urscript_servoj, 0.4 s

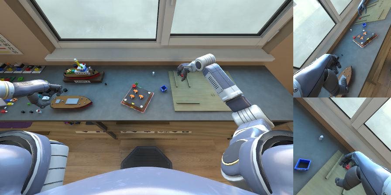R joints 47 60 -71 77 48 -63 14, 618 -245 100, -1 0 -100, 98 18 -1, 41, tips 15 19 124, 23 75 125, 6 75 126, -10 40 66, -22 39 60. L joints 102 64 -59 106 92 -94 -31, 344 420 232, 0 -1 -100, -88 48 0, 21, tips 17 -22 107, 17 -72 108, 6 -43 74, -10 -40 66, -21 -39 60. Torso joints 564. Base. Head 0 57. Camera 103 1 632, 54 0 -84, 0 -100 0
servoj([0.8119, 1.0478, -1.2428, 1.3453, 0.8390, -1.1052, 0.2396]) # right
rq_move(147) # right
set_thumb([0.015, 0.019, 0.124]) # right
set_index([0.023, 0.075, 0.125]) # right
set_middle([0.006, 0.075, 0.126]) # right
set_ring([-0.010, 0.040, 0.066]) # right
set_little([-0.022, 0.039, 0.060]) # right
servoj([1.7833, 1.1152, -1.0290, 1.8535, 1.5988, -1.6363, -0.5405]) # left
rq_move(201) # left
set_thumb([0.017, -0.022, 0.107]) # left
set_index([0.017, -0.072, 0.108]) # left
set_middle([0.006, -0.043, 0.074]) # left
set_ring([-0.010, -0.040, 0.066]) # left
set_little([-0.021, -0.039, 0.060]) # left
set_torso([0.564])
set_base([0.000, 0.000, 0.0000])
set_head([-0.0002, 1.0004])

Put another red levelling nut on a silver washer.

servoj([0.6168, 1.1576, -1.1596, 0.8988, 0.9044, -0.9639, 0.1538]) # right
rq_move(148) # right
set_middle([0.006, 0.075, 0.125]) # right
set_little([-0.021, 0.039, 0.060]) # right
servoj([1.7847, 1.1146, -1.0291, 1.8541, 1.5991, -1.6367, -0.5412]) # left
rq_move(200) # left
set_middle([0.006, -0.043, 0.075]) # left
set_ring([-0.010, -0.041, 0.067]) # left
set_little([-0.021, -0.038, 0.059]) # left
set_base([0.000, 0.000, -0.0001])
